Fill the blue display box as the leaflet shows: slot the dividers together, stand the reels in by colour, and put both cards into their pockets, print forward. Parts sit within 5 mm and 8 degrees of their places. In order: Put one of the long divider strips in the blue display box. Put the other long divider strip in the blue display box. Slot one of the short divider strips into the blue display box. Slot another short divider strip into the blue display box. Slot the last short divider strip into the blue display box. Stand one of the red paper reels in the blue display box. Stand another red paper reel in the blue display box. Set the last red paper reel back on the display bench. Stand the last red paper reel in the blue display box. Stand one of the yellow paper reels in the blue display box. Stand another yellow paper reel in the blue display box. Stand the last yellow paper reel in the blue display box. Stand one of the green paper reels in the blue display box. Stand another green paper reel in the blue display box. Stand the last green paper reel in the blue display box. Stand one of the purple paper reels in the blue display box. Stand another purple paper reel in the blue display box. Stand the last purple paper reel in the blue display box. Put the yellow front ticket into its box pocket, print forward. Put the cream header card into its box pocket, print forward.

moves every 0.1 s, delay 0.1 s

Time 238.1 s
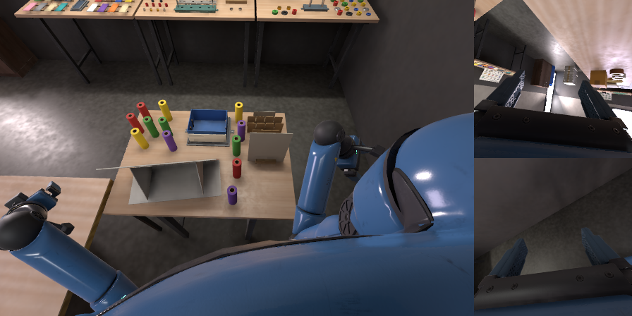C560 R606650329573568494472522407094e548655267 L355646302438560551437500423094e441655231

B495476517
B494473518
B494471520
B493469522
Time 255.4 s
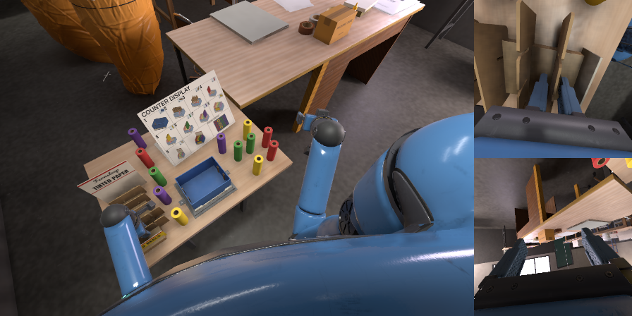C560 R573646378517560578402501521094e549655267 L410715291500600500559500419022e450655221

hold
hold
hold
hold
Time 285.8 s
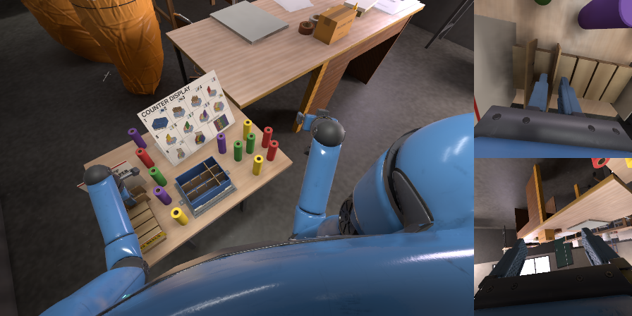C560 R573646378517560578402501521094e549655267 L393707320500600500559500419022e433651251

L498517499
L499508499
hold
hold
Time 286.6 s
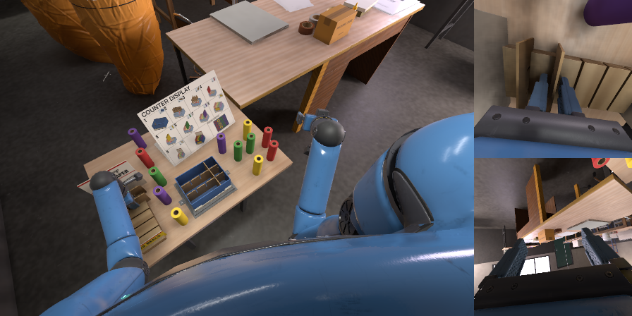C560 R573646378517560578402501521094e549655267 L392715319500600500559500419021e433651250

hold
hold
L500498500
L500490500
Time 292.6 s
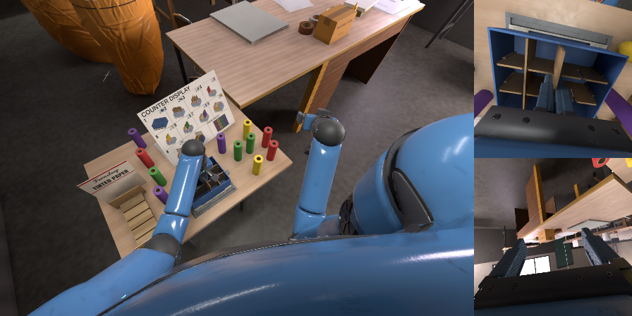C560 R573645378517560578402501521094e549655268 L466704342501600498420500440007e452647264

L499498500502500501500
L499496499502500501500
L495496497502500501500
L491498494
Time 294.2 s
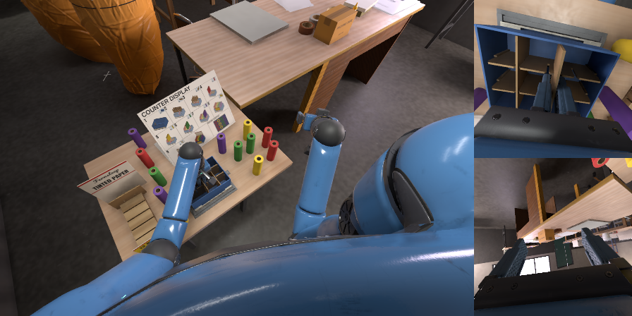C560 R573645378517560578402501521094e549655268 L464704340499600500420499440013e452649261

L496500504500500500487
L496500504
hold
hold
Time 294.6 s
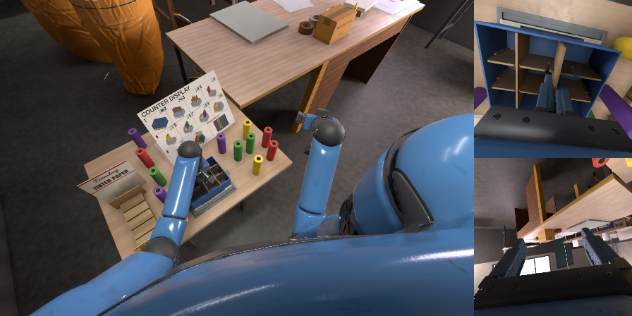C560 R573645378517560578402501521094e549655268 L463704341500600499420499441007e451648262

hold
L499499501
L501497501501500500500
L505497503
L508498506
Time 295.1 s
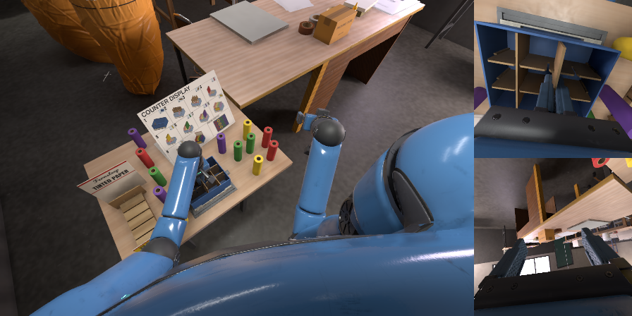C560 R573645378517560578402501521094e549655268 L463704341500600499420499441007e451648262

L506500505
L503502503
L501505501
L499508500
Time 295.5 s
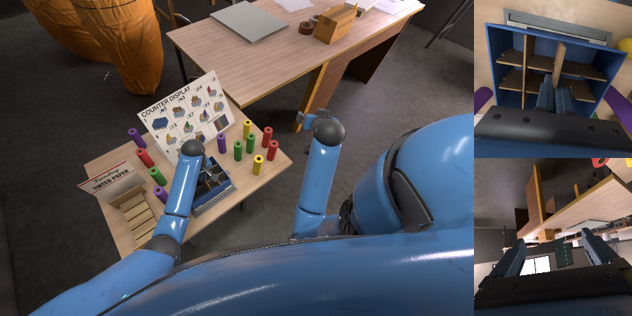C560 R573645378517560578402501521094e549655268 L465704342500600500420500441007e452648264

L499514500
L499519500
L499520500
L499517500
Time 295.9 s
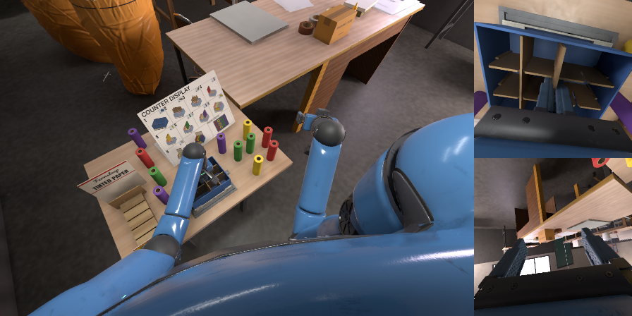C560 R573645378517560578402501521094e549655268 L465709342500600500419500441007e452648264

L500509500
hold
hold
L500501500500500500510
L500501500500500500507
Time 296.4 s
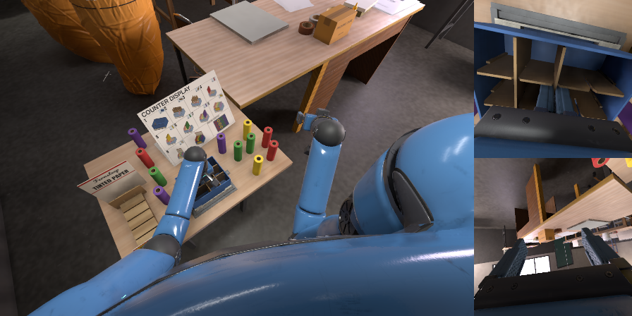C560 R573645378517560578402501521094e549655268 L465714342500600500420500441007e452648264

hold
hold
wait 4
L500494500
L500482499
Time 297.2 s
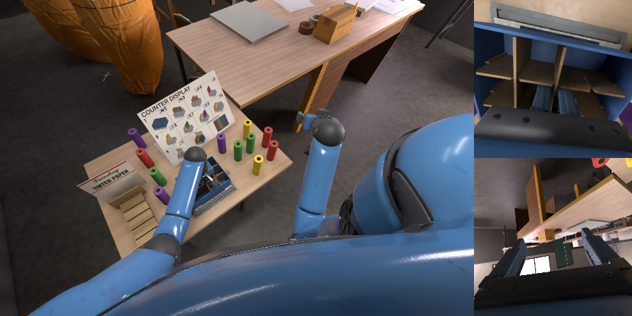C560 R573645378517560578402501521094e549655268 L465714342500600500420500441014e453648264

L500475499
L500473500
L499475501500500500508
L498478501500501500500
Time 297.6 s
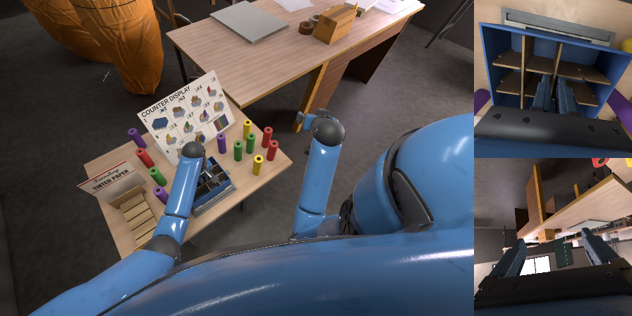C560 R573645378517560578402501521094e549655268 L465704342500600500420500441014e452648263

L491481499500505500500
L479481498500512501500
L470485496500516502500
L466493496500517502500
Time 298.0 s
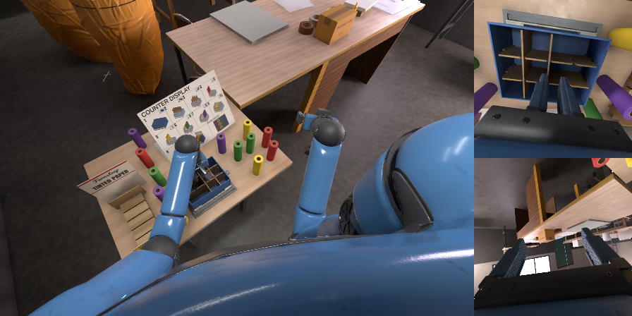C560 R573645378517560578402501521094e549655268 L460695342499600501414500448022e451648263

L464497496500518502500
L464497496500518501500
L463495496500518501500
L462493496500518502500
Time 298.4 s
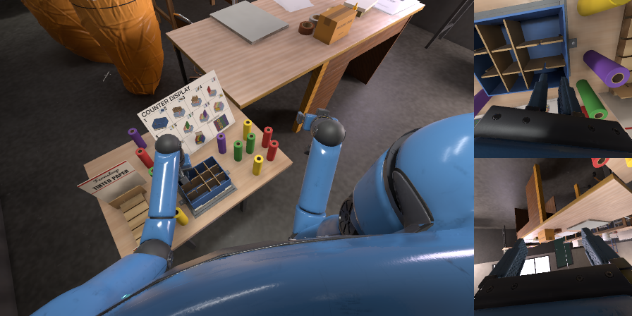C560 R573645378517560578402501521094e549655268 L445693340497600502404498474022e446649261

L463492495500518502500
L464493493500518502500
L465494491500518502500
L466496490501518502500
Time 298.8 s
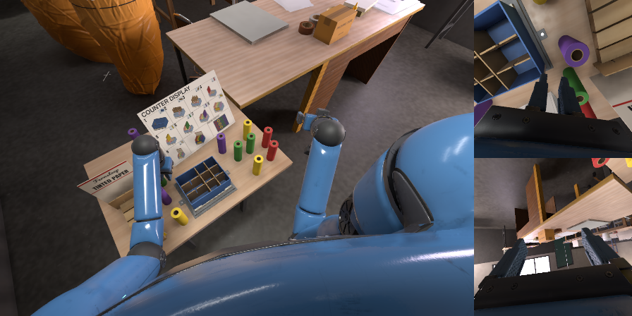C560 R573645378517560578402501521094e549655268 L428690338496600503400496501022e442649259

L467498489501518502500
L468501489500518502500
L468504489500518503500
L467508488501518503500
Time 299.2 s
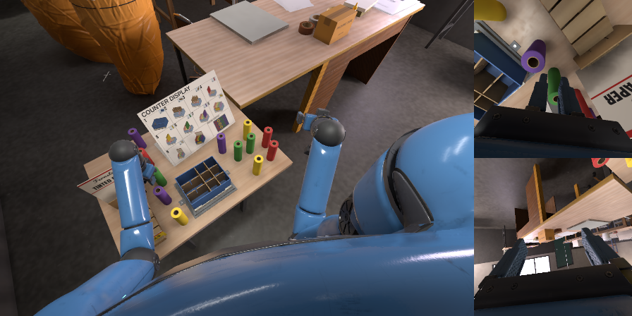C560 R573645378517560578402501521094e549655268 L413689333495600505405493529022e438650256

L468509487501518502500
L469509487500518502500
L470508487500518503500
L472507486500518503500
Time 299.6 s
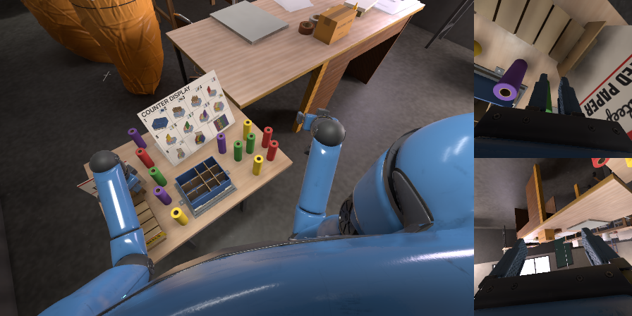C560 R573645378517560578402501521094e549655268 L399693328493599508417490554022e435651252

L472508488500518503500
L472511491500518503500
L475513495500514502500
L482514501500508501500
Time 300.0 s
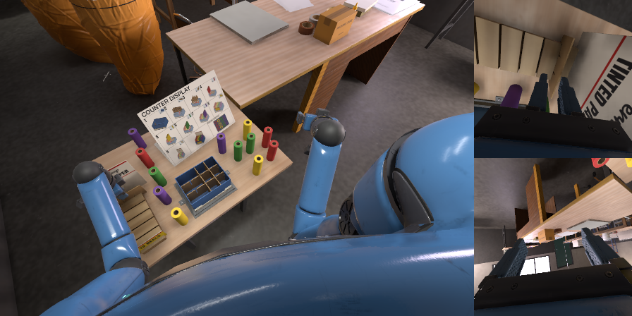C560 R573645378517560578402501521094e549655268 L386697323492599510435487575022e432651250

L490510504
L497504502
hold
hold
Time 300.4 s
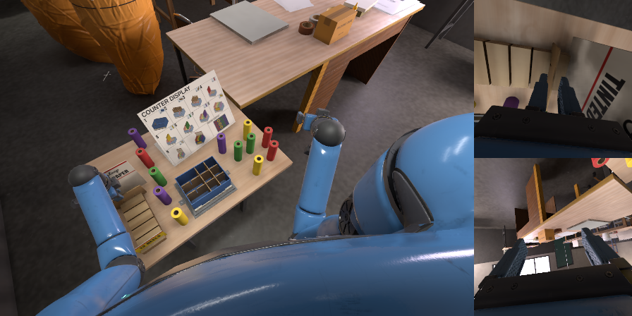C560 R573645378517560578402501521094e549655268 L381701324492599511441487580022e430651251

hold
L500500500
L500501501
L501507502
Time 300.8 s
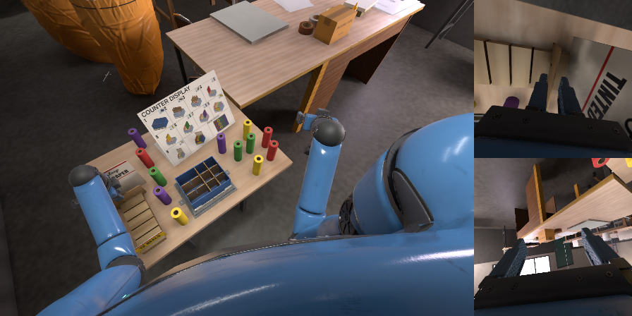C560 R573645378517560578402501521094e549655268 L381701324492599511441487580022e430651251

L503514503498501499500
L504521504497501497500
L504525505497500497500
L503523504497500498500
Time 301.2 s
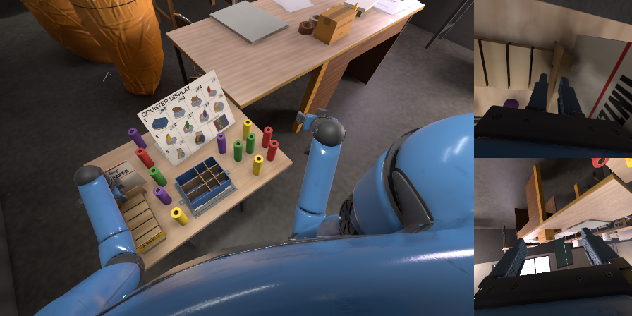C560 R573645378517560578402501521094e549655268 L382707325494600508442490580022e429650253

L502517502497500498500
L501508501
hold
hold
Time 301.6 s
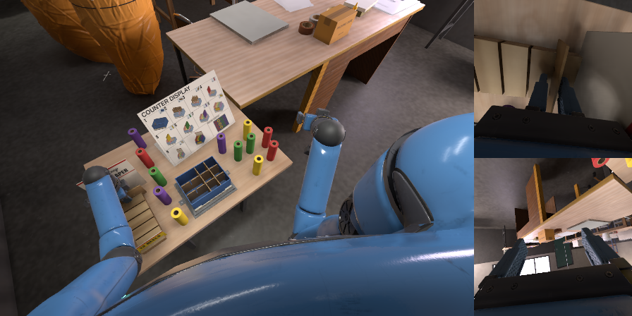C560 R573645378517560578402501521094e549655268 L383715326497600504441495581022e428648256

L500500499500500500478
hold
hold
hold
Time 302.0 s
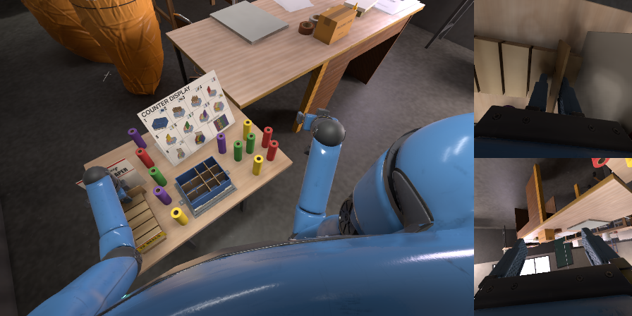C560 R573645378517560578402501521094e549655268 L383715326497600504441495581022e428648257

hold
hold
hold
hold
L500498500
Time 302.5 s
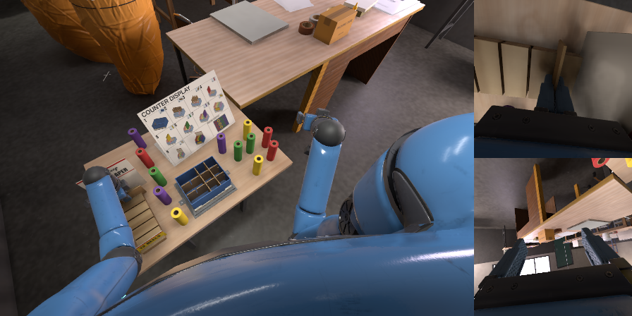C560 R573645378517560578402501521094e549655268 L383715326497600504441495581007e428648257

L501491500
L501482499
L502467498
L505456497500499500500
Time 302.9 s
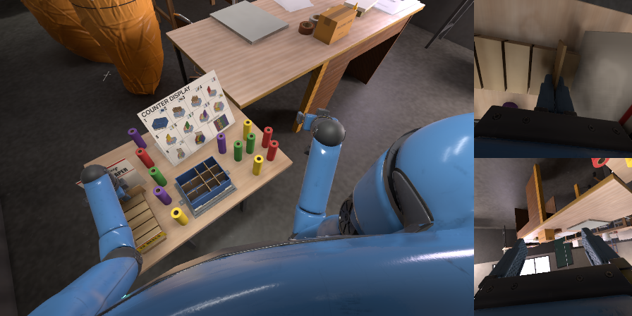C560 R573645378517560578402501521094e549655268 L383712326497600504441495581007e428649256

L516454495500496499500
L528459494499493498500
L540469497498488497500
L548478501498484497500
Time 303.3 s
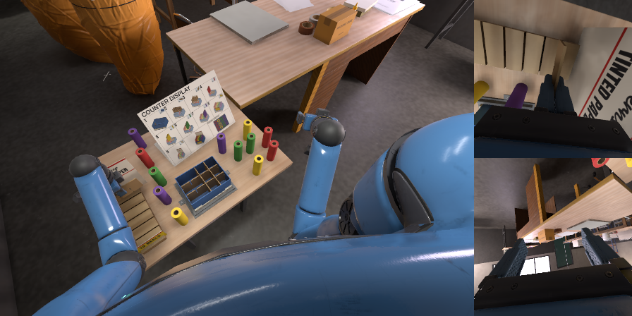C560 R573645378517560578402501521094e549655268 L390692324497600504436495577007e431650254

L548481508500483498500
L544482515502482499500
L537485521502481500500
L531487524503481500500
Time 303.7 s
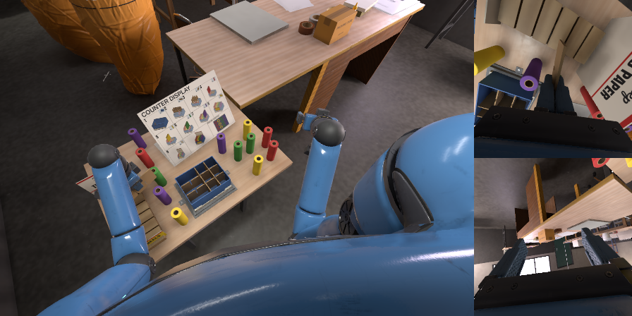C560 R573645378517560578402501521094e549655268 L410683327498600504419496558007e437651254

L529491524503482499500
L527494523503482498500
L528496518502482498500
L529498513501482498500
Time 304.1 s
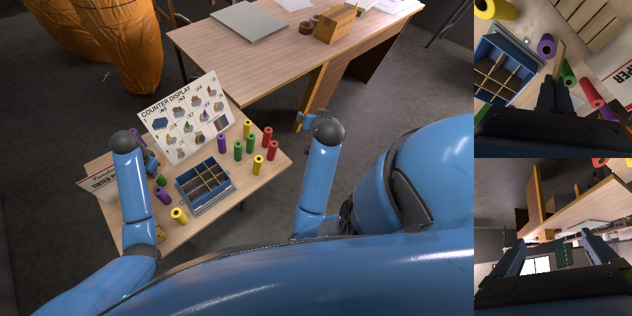C560 R573645378517560578402501521094e549655268 L423679337497600507406495533007e440649260

L530501506500482497500
L531504500499482497500
L530506495498482498500
L529507493497482498500
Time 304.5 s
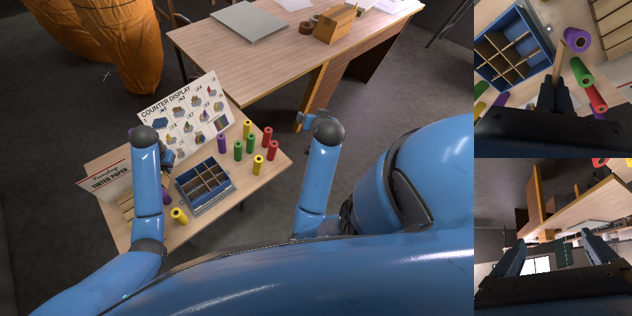C560 R573645378517560578402501521094e549655268 L437679341499600507400498505007e444648262

L527507493497482498500
L525507493498482498500
L523511494499482499500
L521516495499484499500
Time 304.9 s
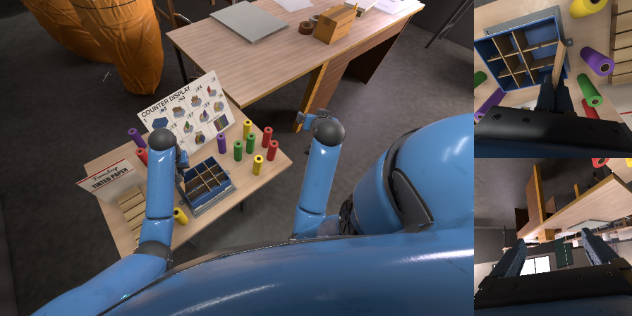C560 R573645378517560578402501521094e549655268 L449682338500600502403500477007e447649260

L514518495499489499500
L506517495498495500500
L501510498499498500500
hold
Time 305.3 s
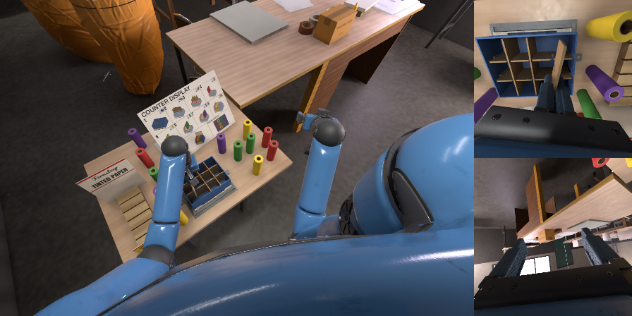C560 R573645378517560578402501521094e549655268 L455690335500600500408500461007e449650258

L500500500
hold
hold
L500499499
L500500499
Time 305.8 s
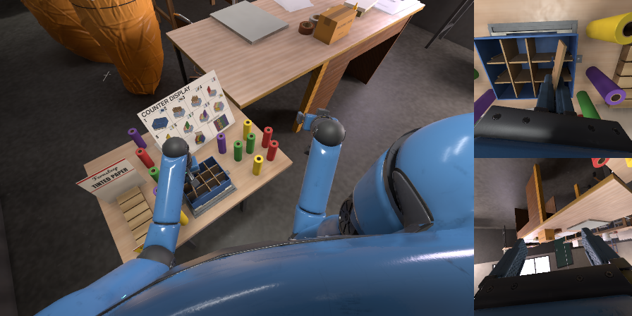C560 R573645378517560578402501521094e549655268 L455691335500600500408500460007e449650258

L500504499
L500508499
L500507500500496500500
L501505500500490500500
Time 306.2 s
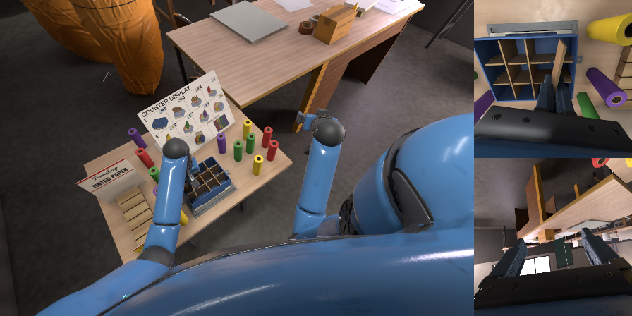C560 R573645378517560578402501521094e549655268 L455693335500600500408500460007e449650257

L501503500500487500500
L500502500500486500500
L500505500500490500500
L500510500500496500500
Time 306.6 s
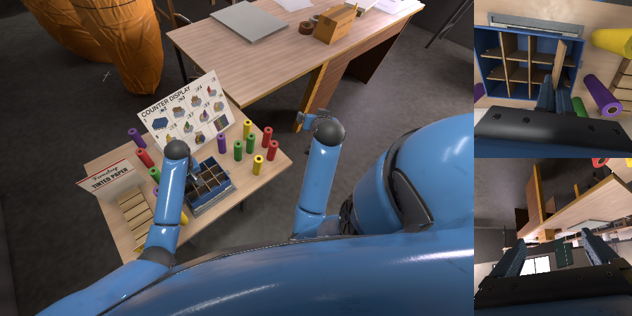C560 R573645378517560578402501521094e549655268 L456694335500600500417500444007e449650257

L500519500
L500527500
L500530500
L500529499
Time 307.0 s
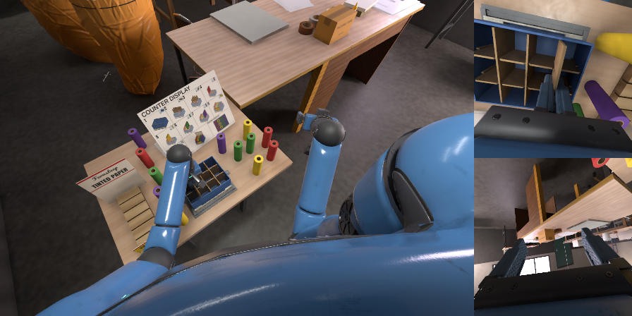C560 R573645378517560578402501521094e549655268 L456703335500600500419500441007e449651256

L500524499
L500517500
L500509500
hold
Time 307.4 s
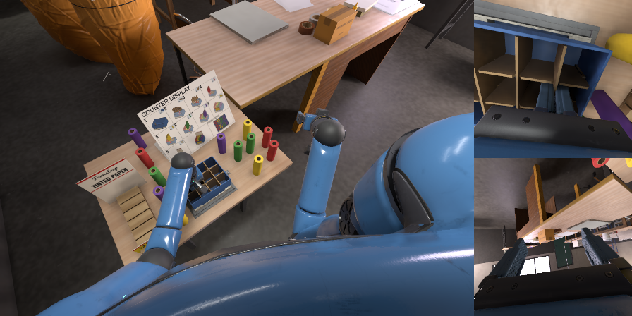C560 R573645378517560578402501521094e549655268 L456714335500600500419500441007e449651256

hold
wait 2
L500500500500499500510
L500500500500499500507
hold
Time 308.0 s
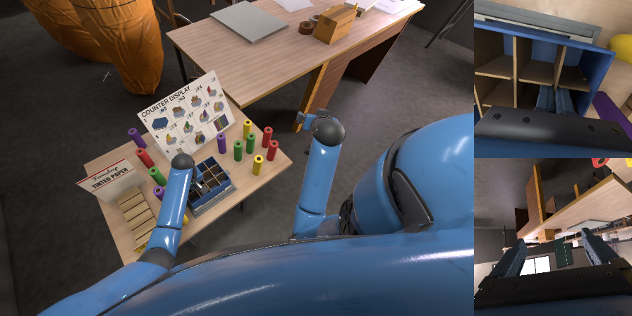C560 R573645378517560578402501521094e549655268 L456714335500600500420500440007e449651256

hold
hold
hold
L500493500
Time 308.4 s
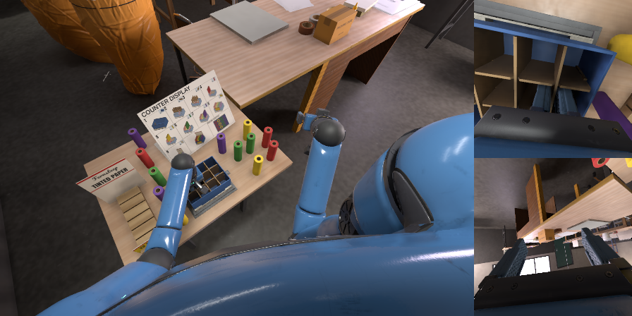C560 R573645378517560578402501521094e549655268 L456714335500600500420500440014e449651256

L500482500
L500475500
L500473499
L500475500500501500540
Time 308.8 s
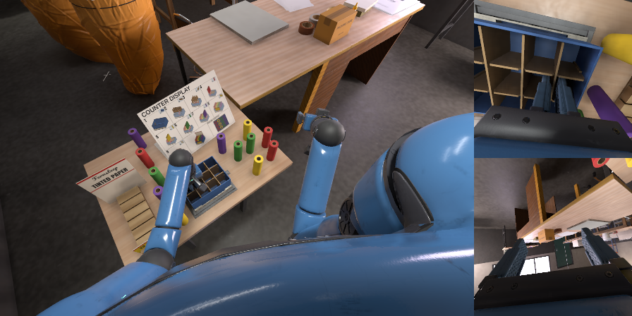C560 R573645378517560578402501521094e549655268 L456706335500600500420500440014e449651255

L499478502500501500540
L490480507501501501540
L475480516503503502540
L463483523504505502531
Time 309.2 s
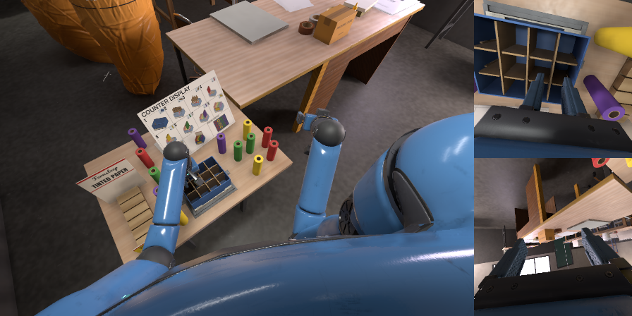C560 R573645378517560578402501521094e549655268 L452696337499600502418500442039e448650257

L457487526505505503500
L454490527506505503500
L454489528505505503500
L454488528505505504500
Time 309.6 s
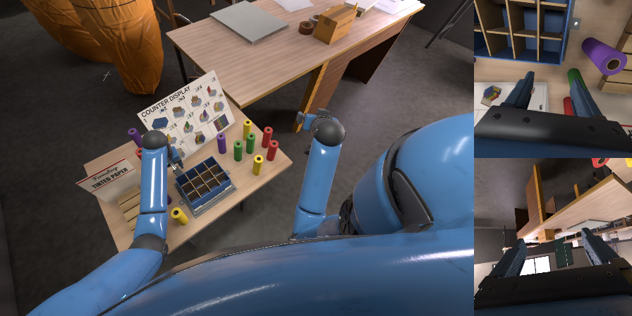C560 R573645378517560578402501521094e549655268 L433691349496599510414501449063e444647264

L454490527506505504500
L453491526506506503500
L453491526506506503500
L454490525506505504500
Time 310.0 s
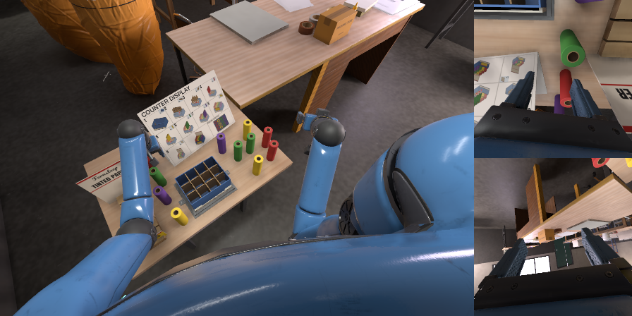C560 R573645378517560578402501521094e549655268 L412686362492598518410501457063e436642273

L455490524506505504500
L464496520505504503500
L480506511504503502500
L492510504
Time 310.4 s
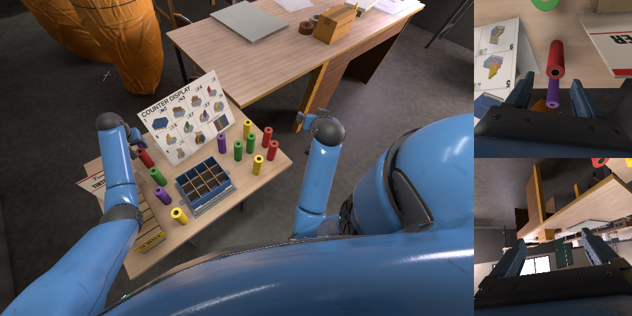C560 R573645378517560578402501521094e549655268 L396684371490596525407500463063e428636280

hold
hold
hold
hold
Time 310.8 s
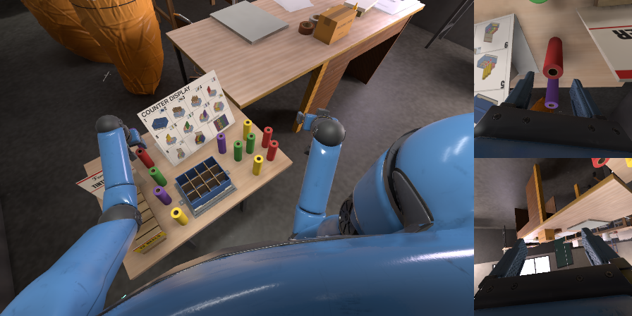C560 R573645378517560578402501521094e549655268 L394686372489596528407500464063e427636281

L500507500
L500514500
L501522501
L501527500
